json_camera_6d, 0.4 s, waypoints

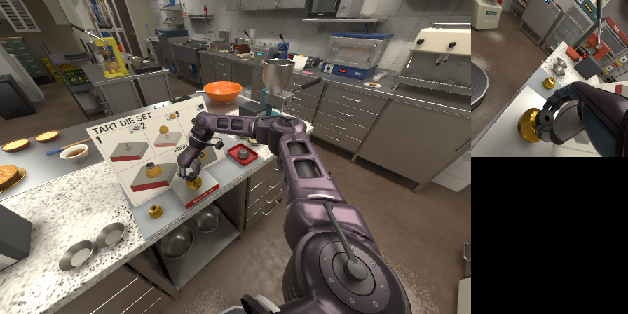R -161 66 595, 1 76 65, -78 41 -48, 27, tips 13 19 104, 20 58 105, 5 57 105, -8 34 55, -18 33 49. Base. Head -43 41. Camera 531, 0 -76 -65
{"arm": {"position": [-0.161, 0.066, 0.595], "rotation": [0.630, 0.500, -0.594, -0.777, 0.411, -0.477], "gripper": 0.027, "thumb": [0.013, 0.019, 0.104], "index": [0.020, 0.058, 0.105], "middle": [0.005, 0.057, 0.105], "ring": [-0.008, 0.034, 0.055], "little": [-0.018, 0.033, 0.049]}, "base": [0.000, 0.000, 0.000], "head": [-0.745, 0.711]}

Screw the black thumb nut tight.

{"arm": {"position": [-0.159, 0.067, 0.597], "rotation": [0.149, 0.647, -0.748, -0.989, 0.107, -0.104], "gripper": 0.008, "thumb": [0.015, 0.042, 0.097], "index": [0.019, 0.047, 0.102], "middle": [0.005, 0.047, 0.101], "ring": [-0.008, 0.034, 0.053], "little": [-0.018, 0.033, 0.048]}, "base": [0.000, 0.000, 0.000], "head": [-0.744, 0.711]}
